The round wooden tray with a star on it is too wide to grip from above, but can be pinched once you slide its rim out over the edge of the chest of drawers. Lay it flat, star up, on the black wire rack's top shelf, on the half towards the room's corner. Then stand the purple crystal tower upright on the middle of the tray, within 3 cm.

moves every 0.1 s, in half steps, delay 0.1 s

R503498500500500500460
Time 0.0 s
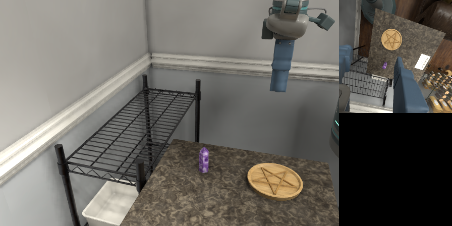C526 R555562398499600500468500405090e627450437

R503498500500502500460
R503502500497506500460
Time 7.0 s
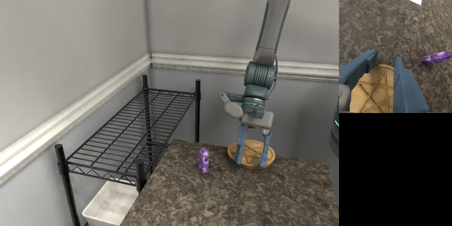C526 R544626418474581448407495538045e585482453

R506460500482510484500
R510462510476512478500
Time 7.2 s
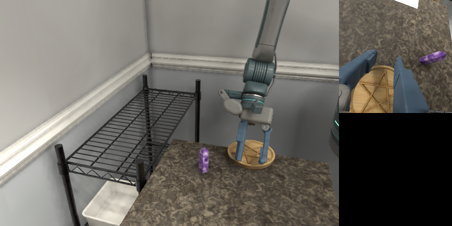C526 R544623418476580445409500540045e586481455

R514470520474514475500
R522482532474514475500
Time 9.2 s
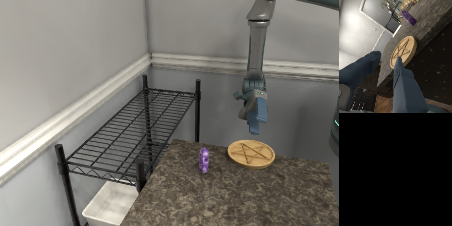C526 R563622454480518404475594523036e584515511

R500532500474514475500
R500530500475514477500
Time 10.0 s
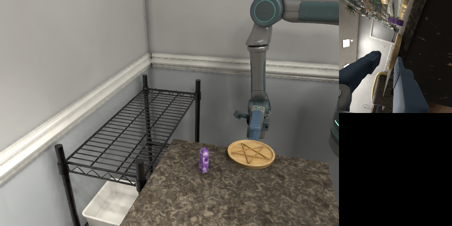C526 R563631455468500405500600500036e584537516

hold
hold
hold
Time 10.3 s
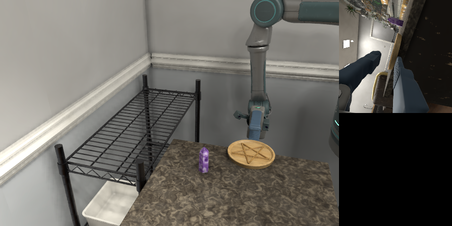C526 R563631455468500405500600500036e584537516

hold
R500500497
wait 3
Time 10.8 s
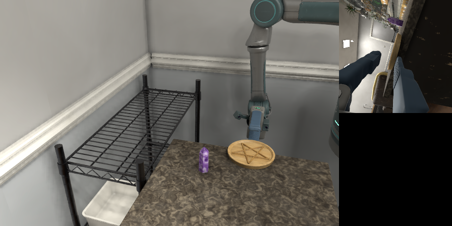C526 R562632455468500405500600500036e584537515

R497500491
R495504483
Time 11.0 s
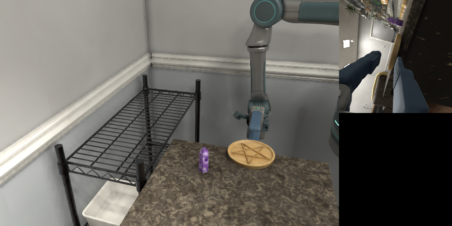C526 R562632455468500405500600500036e584537515

R491506470
R488506462
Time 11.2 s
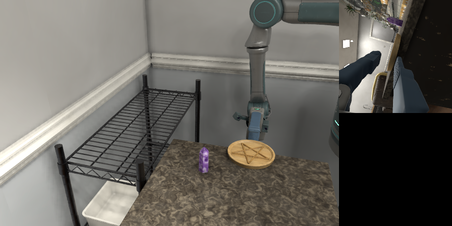C526 R561632453468500405500600500036e583538514

R485500459
R489496463
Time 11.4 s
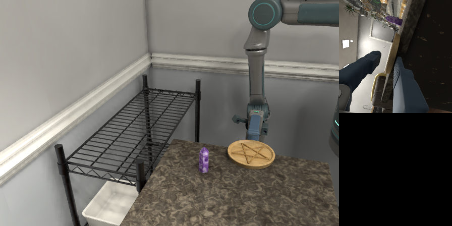C526 R560633448468500405500600500036e581538511

R493494476
R497494486
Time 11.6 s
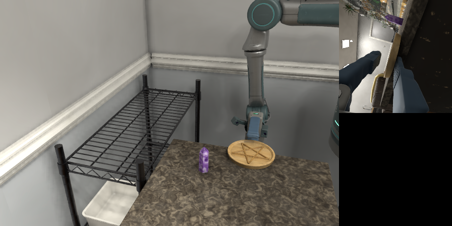C526 R559633446468500405500600500036e579538507

hold
hold
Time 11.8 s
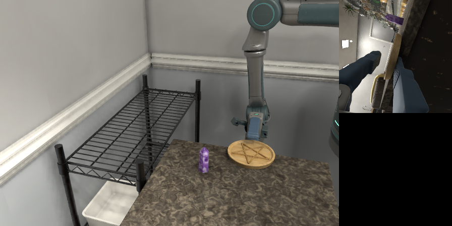C526 R558632444468500405500600500036e578538506

hold
R501498499500500500464
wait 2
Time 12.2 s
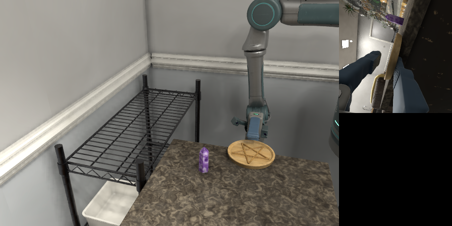C526 R558632444468500405500600500036e578538506

hold
hold
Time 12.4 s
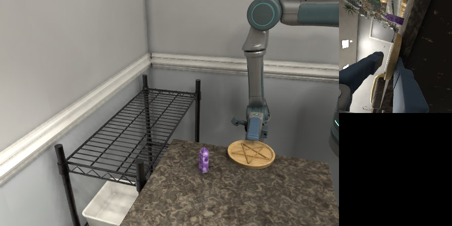C526 R558632444468500405500600500020e578538506

hold
hold
